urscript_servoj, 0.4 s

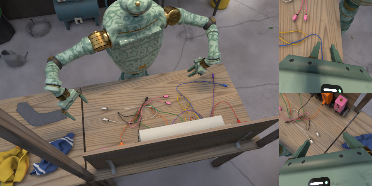R joints -28 60 60 117 130 -113 7, 341 -490 264, 42 30 -86, 58 -82 0, 110. L joints 30 66 -35 113 135 -105 -53, 335 276 128, -27 -51 -82, -87 49 -1, 34. Torso joints 347. Base. Camera 933 -394 1320, -45 21 -87, 44 90 -1
servoj([-0.4955, 1.0550, 1.0511, 2.0336, 2.2739, -1.9731, 0.1204]) # right
rq_move(0) # right
servoj([0.5240, 1.1596, -0.6026, 1.9677, 2.3558, -1.8334, -0.9243]) # left
rq_move(177) # left
set_torso([0.347])
set_base([0.000, 0.000, 0.0000])

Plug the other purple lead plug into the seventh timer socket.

servoj([-0.4948, 1.0560, 1.0496, 2.0334, 2.2729, -1.9720, 0.1207]) # right
servoj([0.5979, 1.1309, -0.6472, 1.8224, 2.5101, -2.0138, -1.0436]) # left
